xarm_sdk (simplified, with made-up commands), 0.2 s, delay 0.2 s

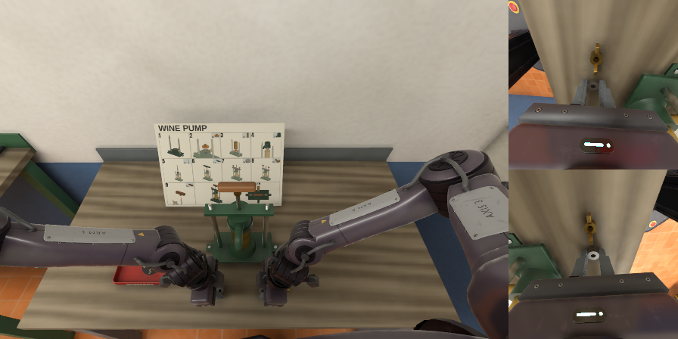R 309 -74 15, 4 26 -97, -98 18 0, 21. L 333 51 15, -5 -26 -97, 98 -18 0, 21. Base. Head -10 50. Camera 131 -14 777, 63 -12 -77, -18 -98 0
right.set_servo_cartesian([309.0, -74.5, 14.6, 179.7, 15.0, -100.3])
right.set_gripper_position(165)
left.set_servo_cartesian([332.8, 50.6, 14.6, -179.8, 15.2, 79.9])
left.set_gripper_position(165)
base.move(0.0, 0.0, 0.0)
head.move(-10.5, 50.0)

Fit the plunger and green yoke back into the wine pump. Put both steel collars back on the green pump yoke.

right.set_servo_cartesian([308.9, -74.4, 31.1, 179.7, 15.0, -100.3])
right.set_gripper_position(148)
left.set_servo_cartesian([332.8, 50.7, 31.0, -179.9, 15.2, 79.9])
left.set_gripper_position(148)
base.move(0.0, 0.1, 0.0)
